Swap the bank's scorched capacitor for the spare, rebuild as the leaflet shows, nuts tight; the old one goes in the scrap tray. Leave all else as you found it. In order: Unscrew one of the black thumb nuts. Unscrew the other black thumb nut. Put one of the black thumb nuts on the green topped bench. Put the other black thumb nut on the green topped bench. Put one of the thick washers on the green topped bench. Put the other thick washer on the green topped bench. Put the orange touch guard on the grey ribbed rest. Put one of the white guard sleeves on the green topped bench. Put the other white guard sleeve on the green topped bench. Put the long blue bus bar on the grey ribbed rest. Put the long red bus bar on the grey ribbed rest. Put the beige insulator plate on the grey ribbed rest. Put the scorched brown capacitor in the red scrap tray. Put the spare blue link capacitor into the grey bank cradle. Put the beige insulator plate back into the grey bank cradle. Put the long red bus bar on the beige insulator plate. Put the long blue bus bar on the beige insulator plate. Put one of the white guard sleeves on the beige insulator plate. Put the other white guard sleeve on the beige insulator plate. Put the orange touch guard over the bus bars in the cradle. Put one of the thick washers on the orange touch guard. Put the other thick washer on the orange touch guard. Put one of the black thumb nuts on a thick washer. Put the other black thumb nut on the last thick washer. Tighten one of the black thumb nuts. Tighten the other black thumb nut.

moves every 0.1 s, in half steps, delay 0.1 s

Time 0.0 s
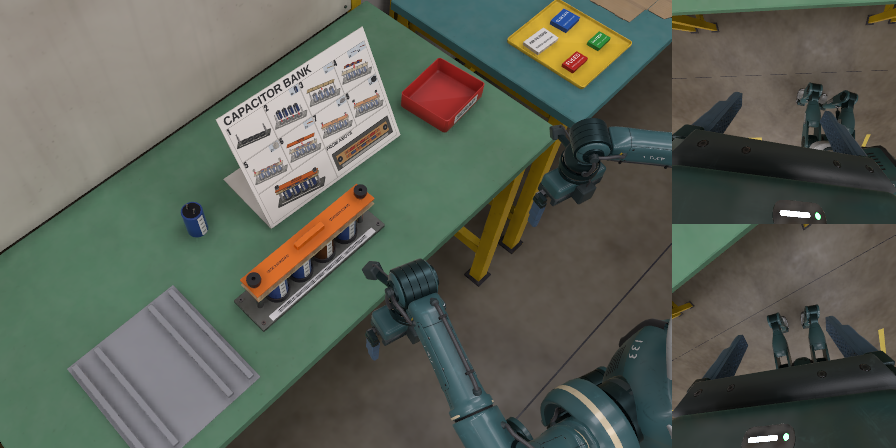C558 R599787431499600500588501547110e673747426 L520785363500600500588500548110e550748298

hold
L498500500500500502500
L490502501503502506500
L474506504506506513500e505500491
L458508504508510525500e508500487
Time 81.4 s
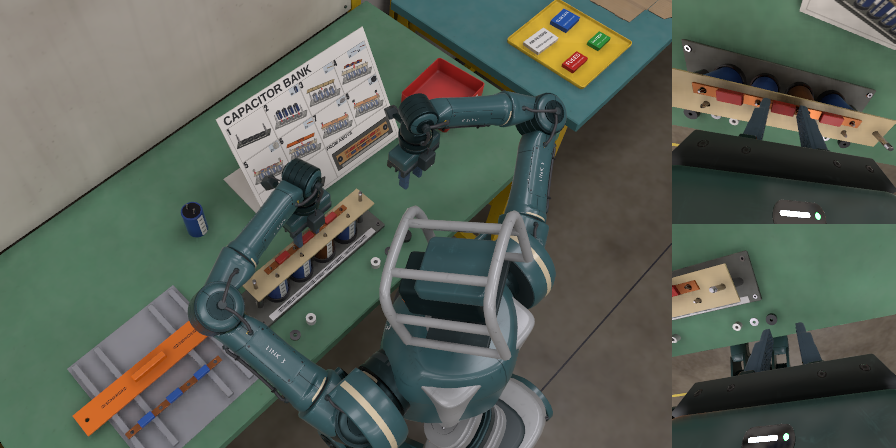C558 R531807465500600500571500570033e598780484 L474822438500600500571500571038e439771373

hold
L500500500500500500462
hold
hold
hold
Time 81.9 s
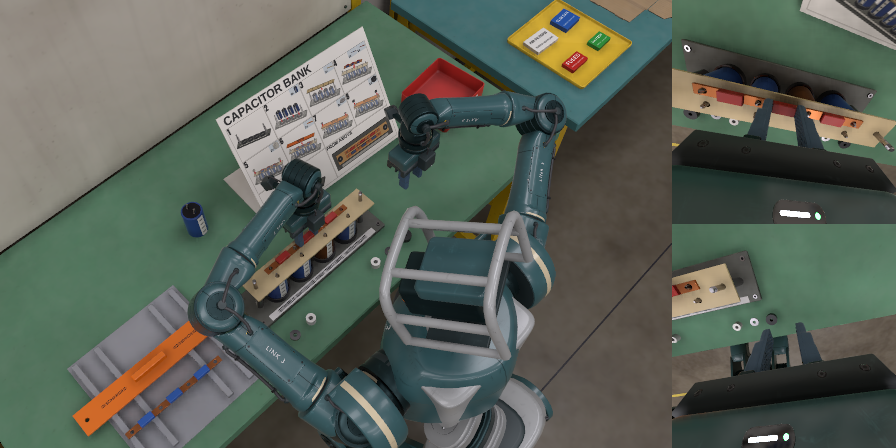C558 R531807465500600500571500570033e598780484 L474822438500600500571500571031e439771373

hold
hold
L500480500
L500458500
L500438500
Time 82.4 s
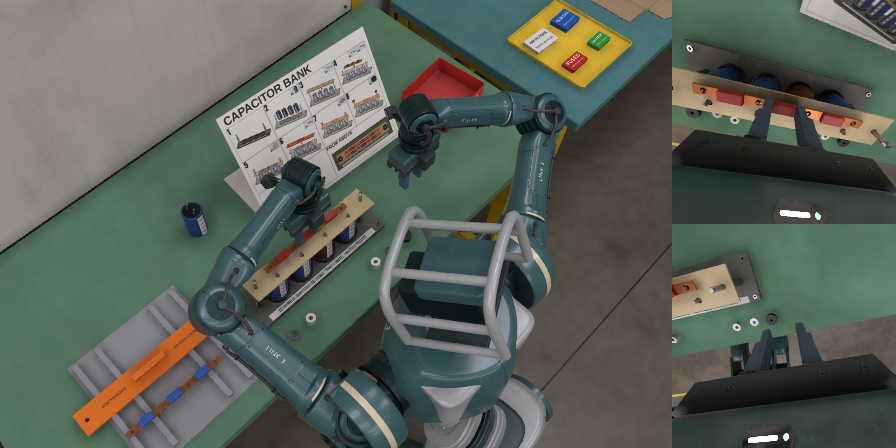C558 R531807465500600500571500570033e598780484 L474817438500600500571500571031e439769373

L497432496
L481452481e498478474
L460480460
L434494437
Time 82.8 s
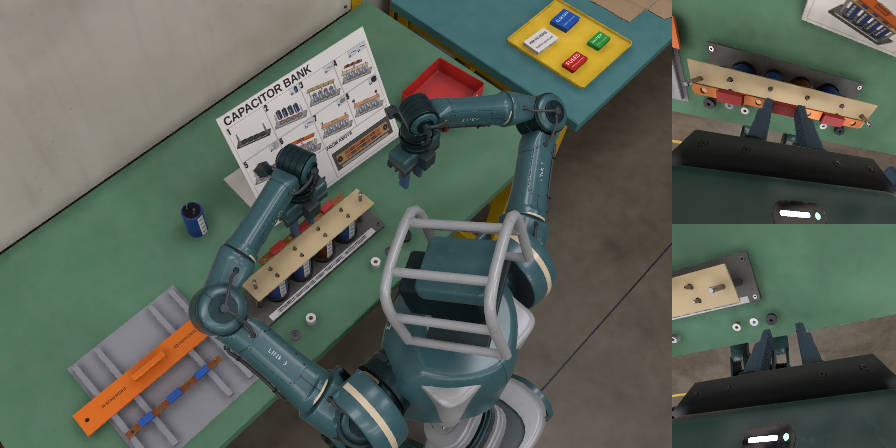C558 R531807465500600500571500570033e598779484 L470807434500600500571500571031e438765367

L417498419
L410500410e455520400
L408500411e462522396
L408498411e471528399
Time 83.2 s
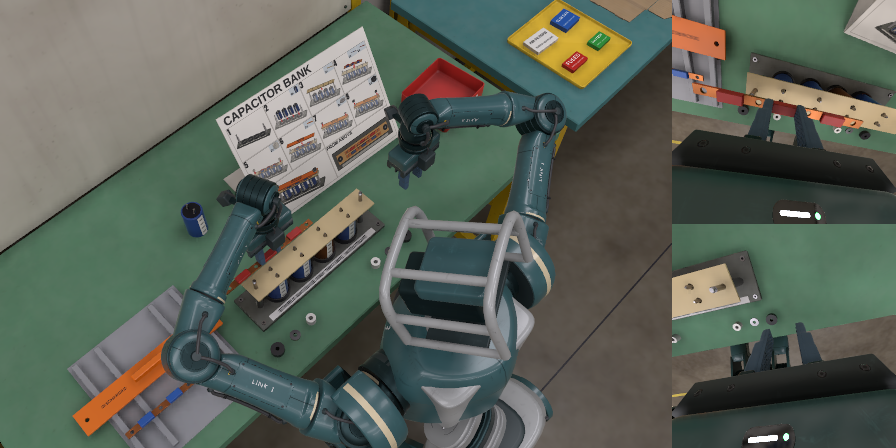C558 R531807465500600500571500570033e598780484 L451807415500600501571499571031e428770345

L407498409e477532402
L407498409498502500500e486532405
L410500410
L408510411
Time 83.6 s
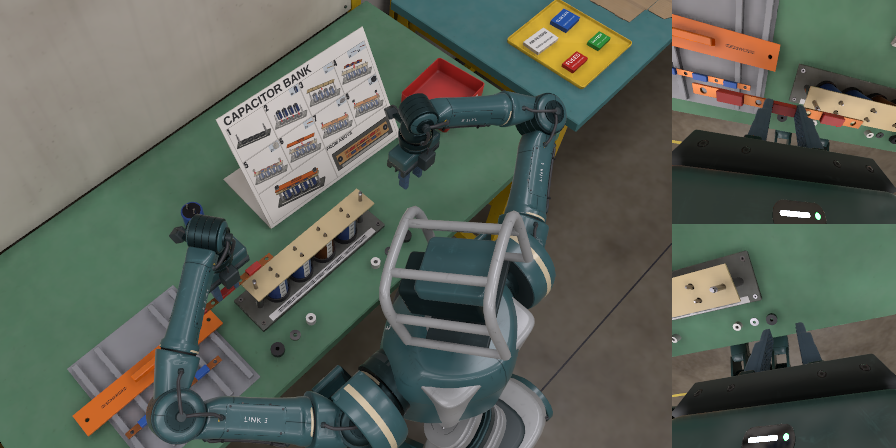C558 R531807465500600500571500570033e598780484 L431807395501600501572499570031e425778324

L407524409
L407554409
L410582412
L417596421498500500500e517552427
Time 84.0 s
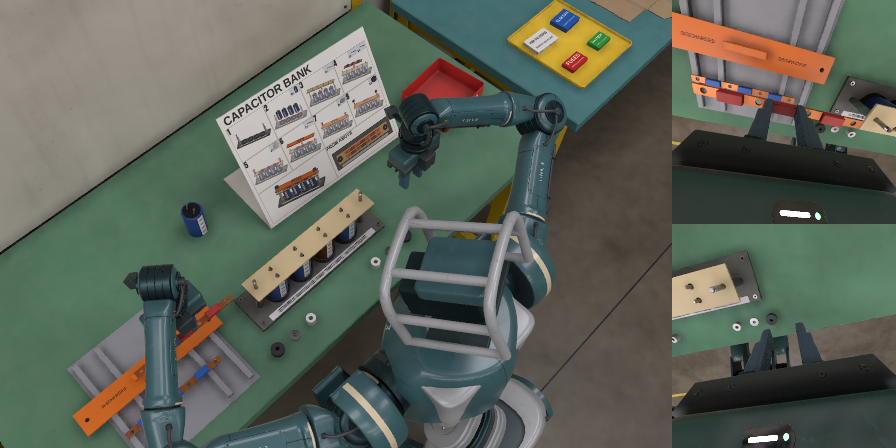C558 R531807465500600500571500570033e598780484 L411819375500600501572499570031e426790306

L431598433
L457592458
L481580481
L493554495
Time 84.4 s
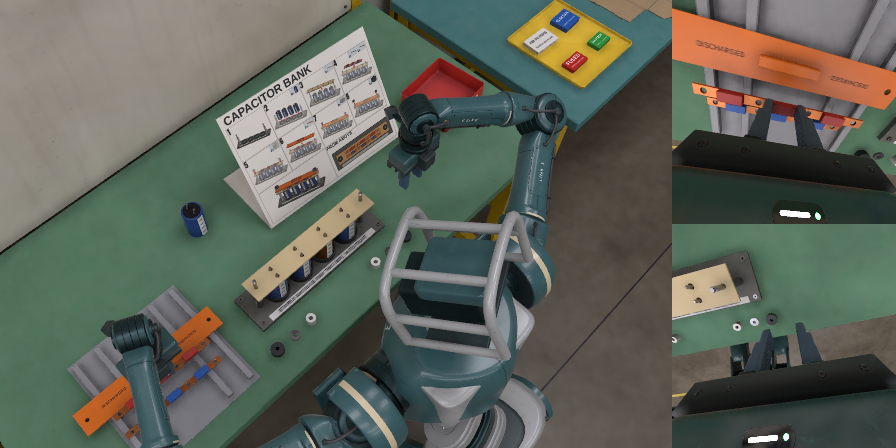C558 R531807465500600500571500570033e598779484 L401839365500600500571500570031e429798297

L500530500
L500512500
L500504500
hold
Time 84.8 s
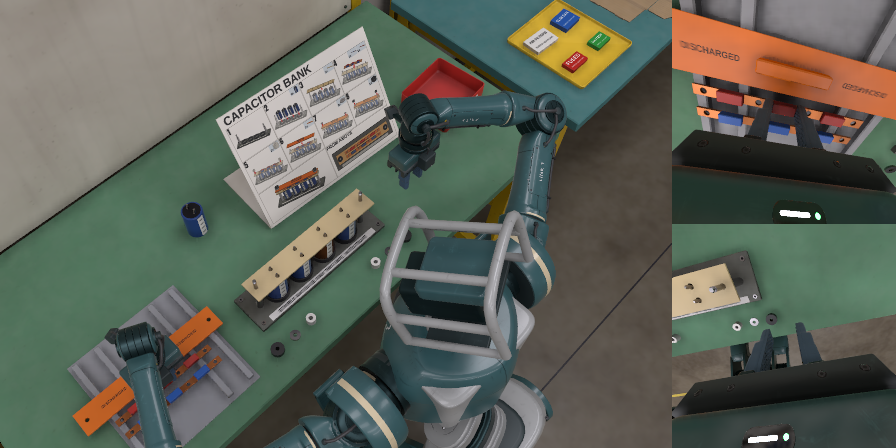C558 R531807465500600500571500570033e598779484 L401842365500600500572500570031e429799296

hold
L500500500500500500500
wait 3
L500500500500500500510
L500500500500500500507
hold
hold
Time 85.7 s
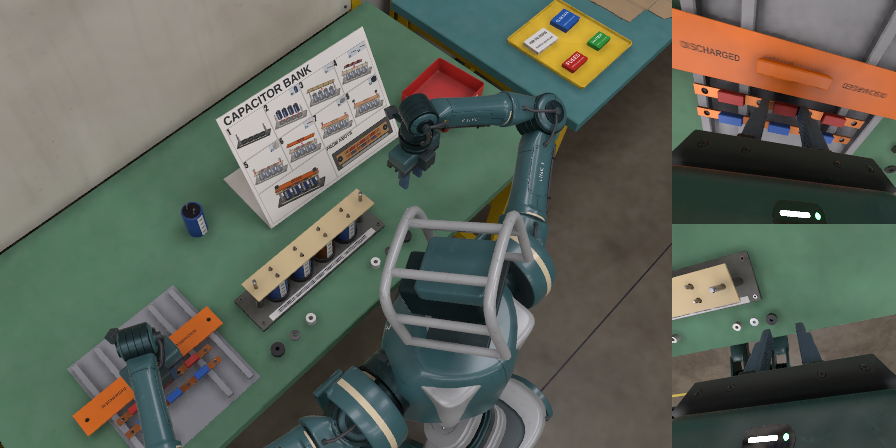C558 R531807465500600500571500570033e598779484 L401842365500600501572500570038e429799296

L500494500
L500476500
L500452502500500500509
L505428507500496500500
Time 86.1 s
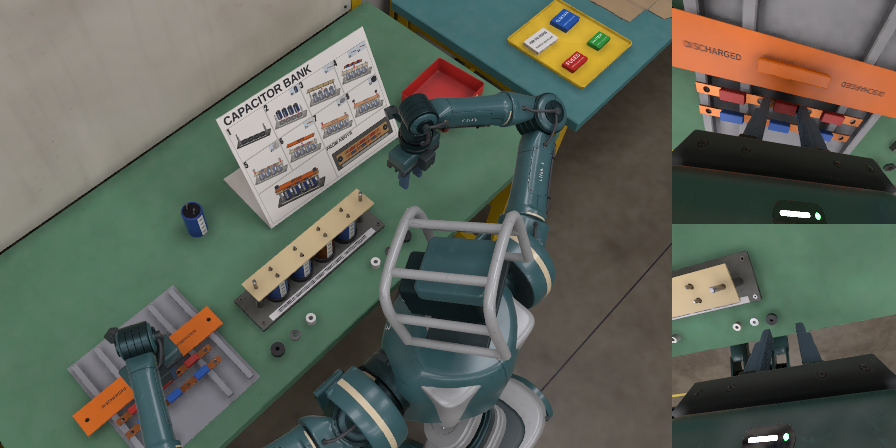C558 R531807465500600500571500570033e598779484 L401839365500600501572500570038e429798297

L519410519500488500526
L542402540500474500500
L564408561500462500512e486448555
L580422575498452500500e488440567
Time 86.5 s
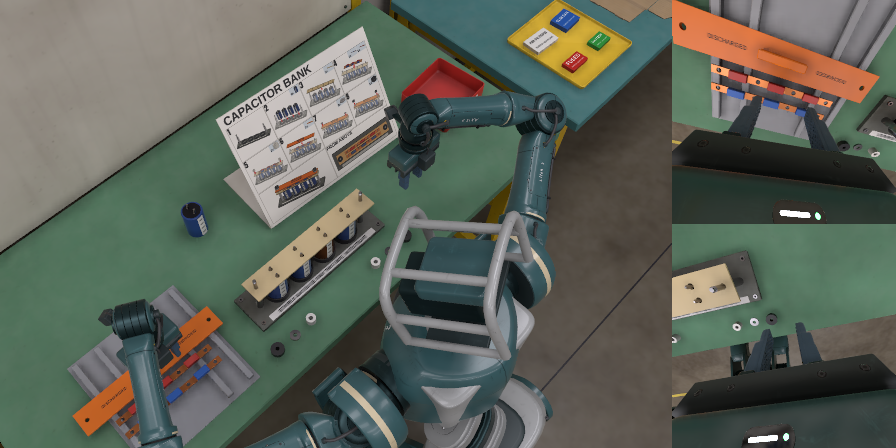C558 R531807465500600500571500570033e598780484 L408819371500600501561499579068e426790306

L587440582500448500500e491444572
L590468586500446500500e495452572
L590492586502446500500e499458573
L590500586502446502500e503460574
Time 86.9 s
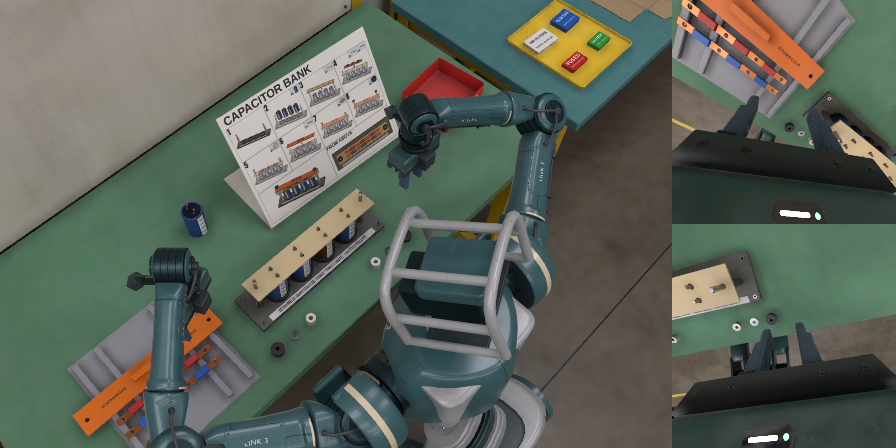C558 R531807465500600500571500570033e598780484 L427808389500600500526500597068e425778322

L590502586502444500500e508458582
L590502586502444500500e515458585
L590502586502446500500e524460590
L592502585502446500500e532460590
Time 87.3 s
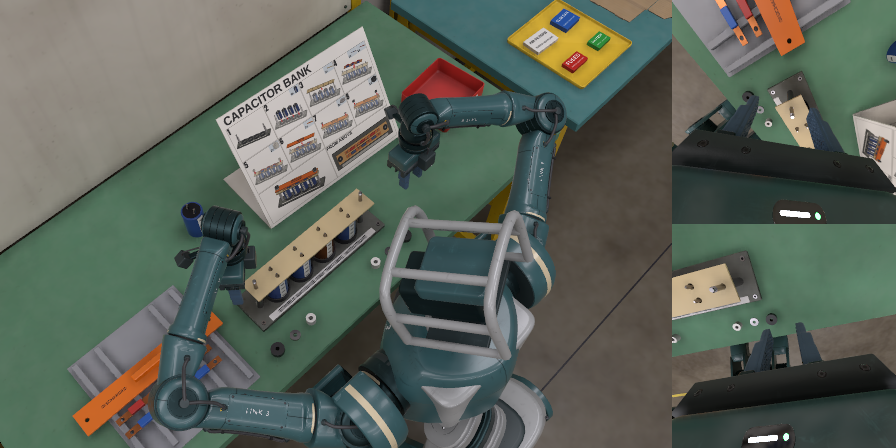C558 R531807465500600500571500570033e598779484 L446808408499600499484501599068e428769341

L590502588502446500500e540462593
L590502588504446499500e548466592
L585506582504448499500e551472585
L573510570502456500500
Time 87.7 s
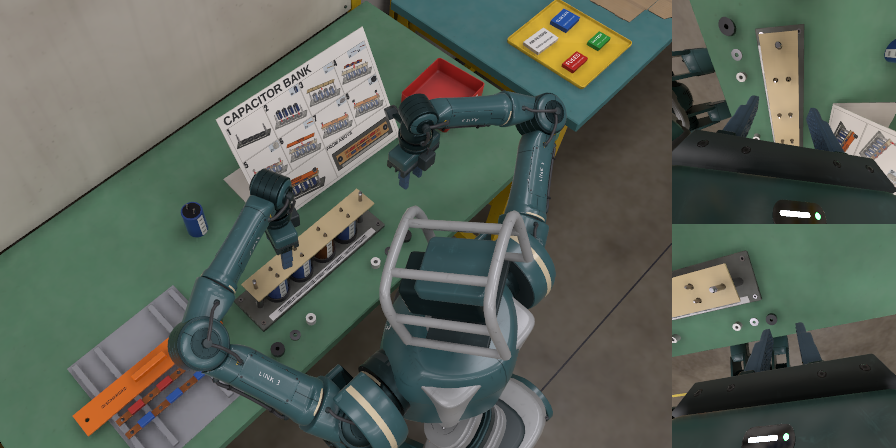C558 R531807465500600500571500570033e598779484 L466808427500600499446500584068e439761361

L552518551502468500500
L526528528502482500500
L508530511
L501518504502498500500
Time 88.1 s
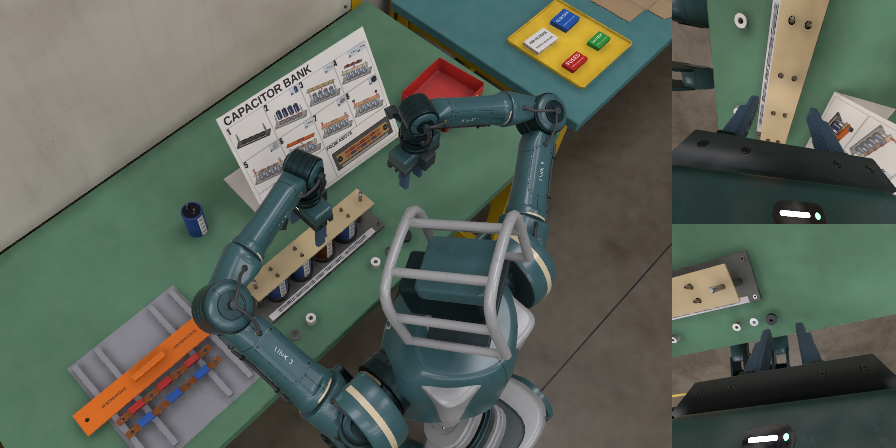C558 R531807465500600500571500570033e598779484 L476813436500600499430500572068e443761369

L500506502
hold
hold
L502512500
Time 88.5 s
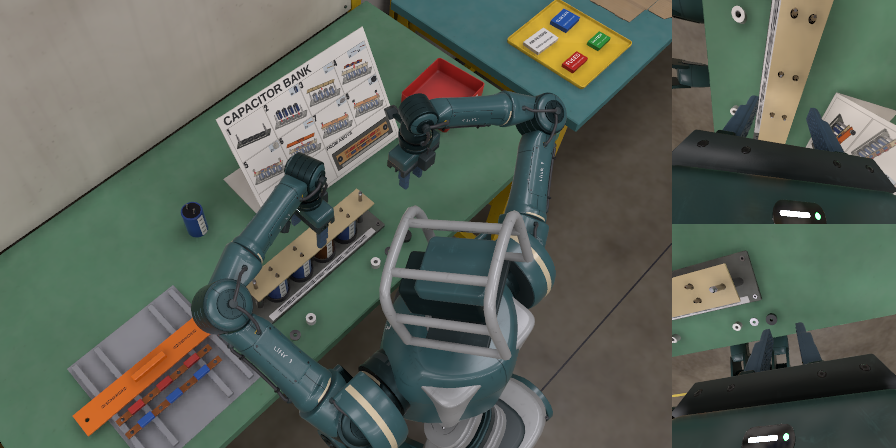C558 R531807465500600500571500570033e598779484 L476814436500600500430500571068e443761370

L504526499500502500500
L502540500
L500546500
L500536500
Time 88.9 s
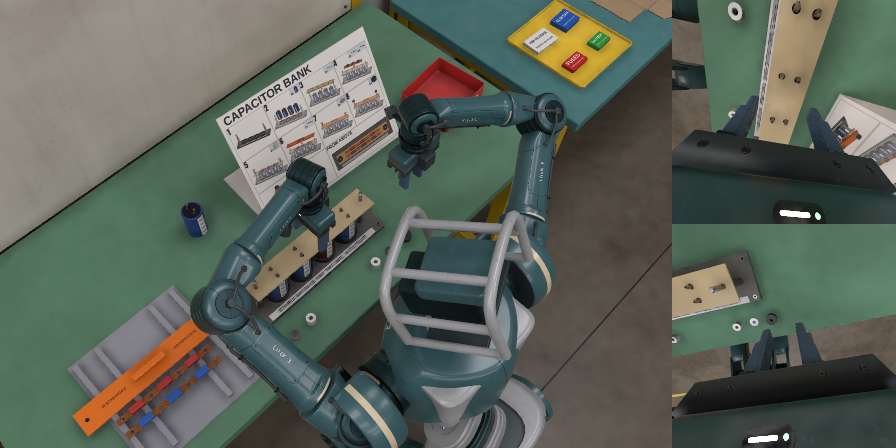C558 R531807465500600500571500570033e598779484 L476821436500600500430500572068e441764371

L500522500
hold
hold
L500500500
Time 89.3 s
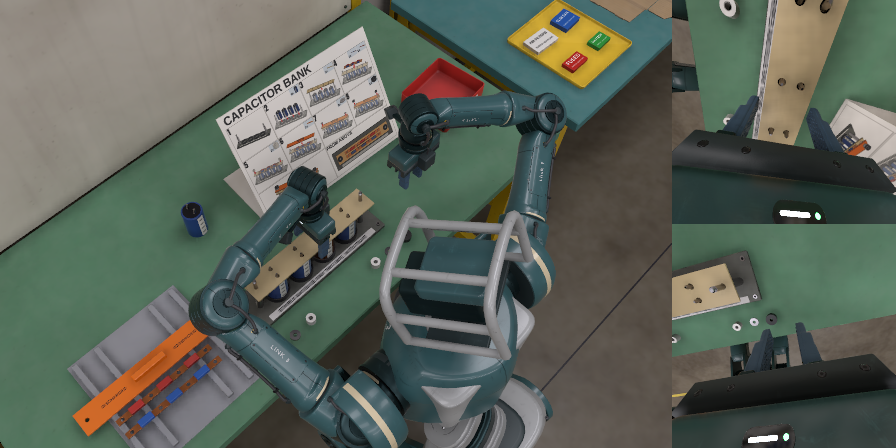C558 R531807465500600500571500570033e598779484 L476825436500600500430500572068e441765371

L500500500500500500460
L500500500500500500460
L500500500500500500460
L500500500500500500460
L500500500500500500490
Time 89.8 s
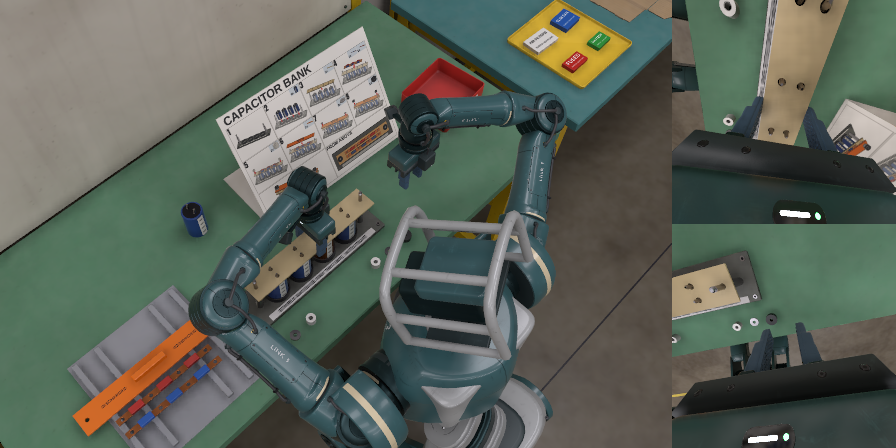C558 R531807465500600500571500570033e598779484 L476825436500600500430500572055e441765371

L500500500500500500490
L500500500500500500490
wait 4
L500480500
L500458500e511480492
L500434500e517472489
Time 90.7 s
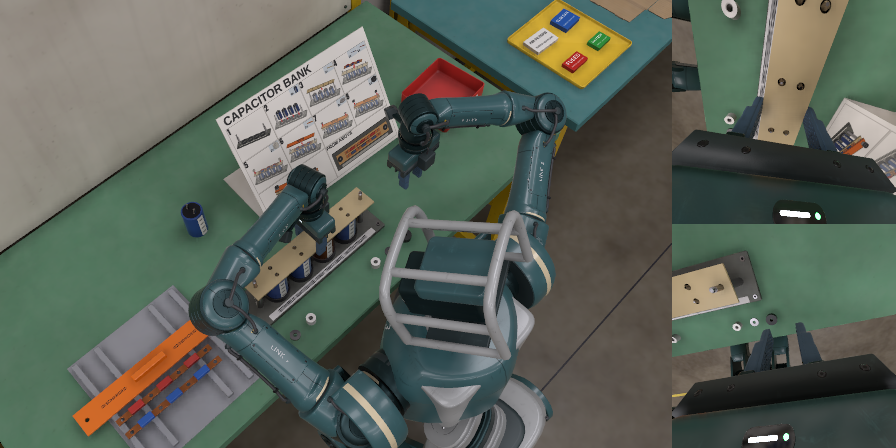C558 R531807465500600500571500570033e598780484 L476821436500600500430500572055e442763370

R500500500500500500503 L498422498e517472489
L485442492
R495500497500498500519 L465470485
R474500488500488500500 L435488469
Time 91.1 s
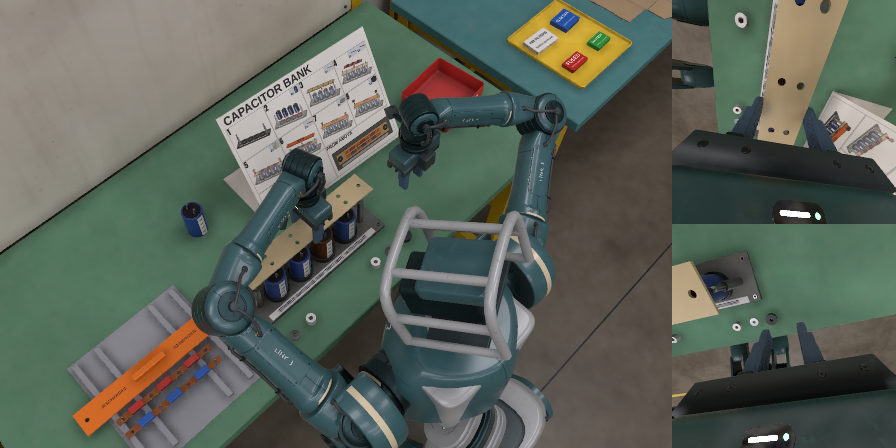C558 R530807465500600500571500570045e598779484 L473809435500600500430500572055e442760366

R448500475500476500519 L409496457
R417500462500462500500 L391502448
R398500453500452500500e393474498 L387500446e461520429
R389500448498448500500e383474489 L387500446e470518432
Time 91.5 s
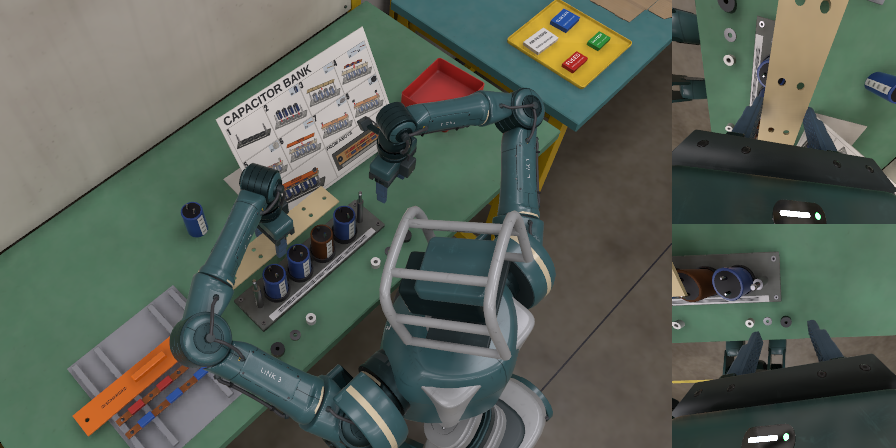C558 R514807457500600500550500587064e580775485 L450808424500600500430500572055e433764352

R387500446498448500500e382482479 L389498446e472522437
R387502448500448502500e382490471 L389500446498500500500e478524445
R394504451500450502500e392498466 L387500448e482524450
R417520462500460502500e417508474 L389498448e485522456
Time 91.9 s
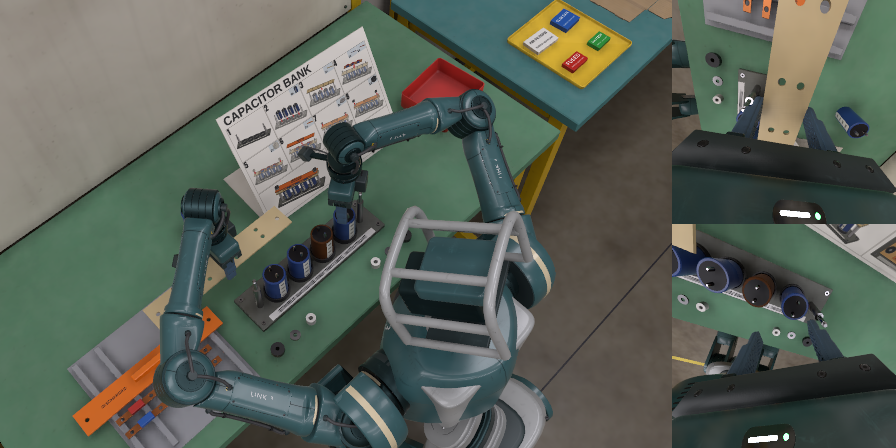C558 R490808445501600500512500599064e554772478 L426809412500600500431500572055e428770339

R444540474500472502500e447518486 L389502446e488522463
R472560488500486502500e474526500 L389516448e487526468
R491566497 L389536448500498500500e488530472
R500550500 L389562448
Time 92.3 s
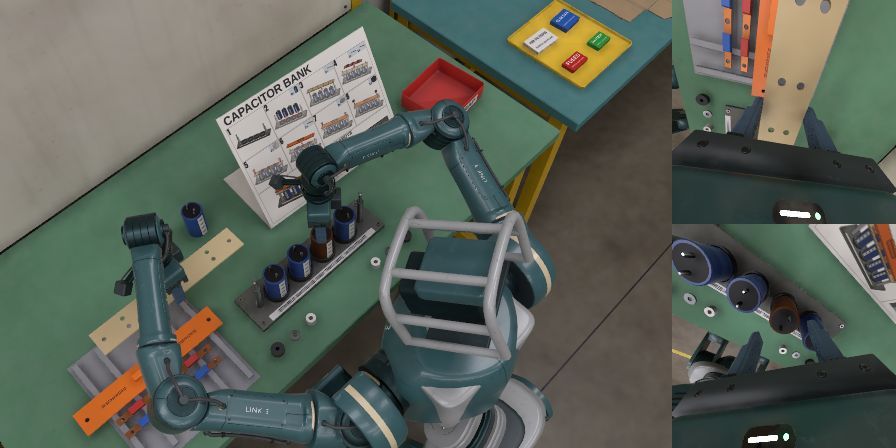C558 R482819441500600500499500600064e546778477 L401812400500600501430500572055e425775331

R502528500 L391586448498500500500
R500512500 L404596456
L426598467
L457590482
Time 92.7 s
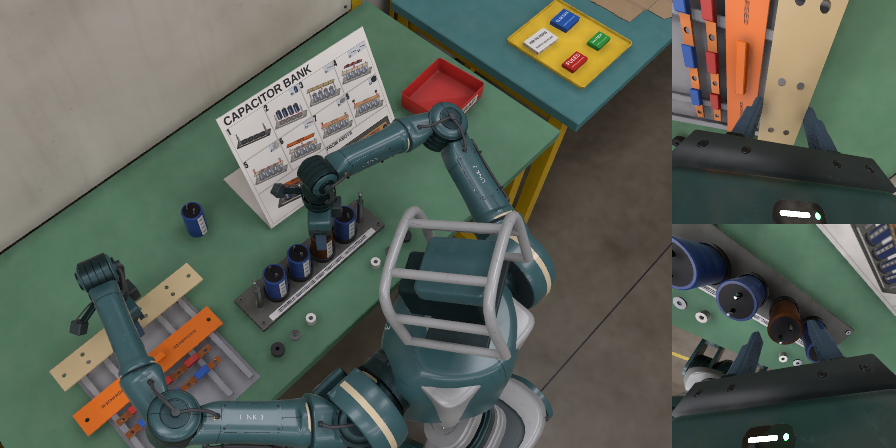C558 R482823441500600500500500600064e546780478 L380833389501600499430501572055e422785328

L483578494
L498552500
L500528502
L500510502
